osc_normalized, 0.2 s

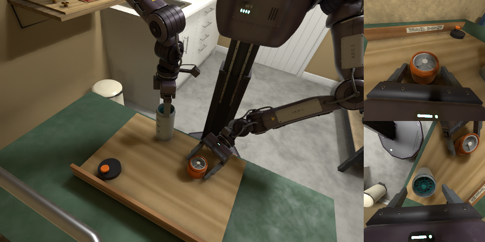R 362 -217 180, 0 0 -100, 91 41 0, 92. L 469 -43 35, 73 -49 -47, -56 -83 0, 88. Base. Camera 879 -43 644, -70 -14 -70, -30 95 10

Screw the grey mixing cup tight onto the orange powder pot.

[-0.001, 0.005, -0.132, 0.000, 0.000, 0.000, -0.67, -0.005, 0.000, 0.000, 0.000, 0.000, 0.000, 0.12, 0.000, 0.000, 0.000]
